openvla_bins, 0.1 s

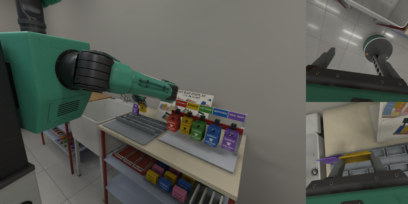R -87 23 1170, 29 67 68, 81 21 -55, 62. L -758 -229 1020, -5 96 27, 92 15 -35, 110. Base. Camera 481, 6 -96 -28

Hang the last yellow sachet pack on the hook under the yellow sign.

134 131 112 128 129 128 140 128 128 128 128 128 128 255 128 128 128
